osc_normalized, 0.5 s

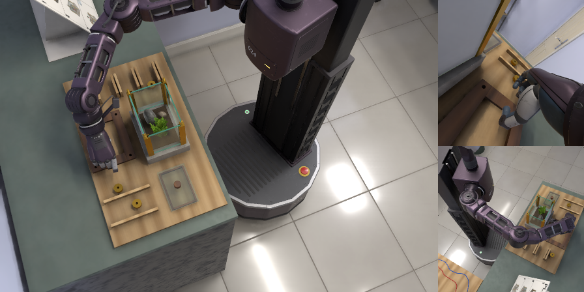R 588 -71 893, 0 3 -100, 30 95 3, 27, tips 13 12 90, 13 66 91, 5 37 63, -9 34 56, -17 33 50. Base. Camera 697 476 2066, -28 -31 -91, -77 64 2

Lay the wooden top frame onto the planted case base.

[0.004, -0.014, -0.098, 0.000, 0.000, 0.000, 0.34, 0.000, 0.000, 0.000, 0.000, 0.000, 0.000, 0.000, 0.000, 0.000, 0.000, 0.000, 0.000, 0.000, 0.000, 0.000, 0.000, 0.000, 0.000]
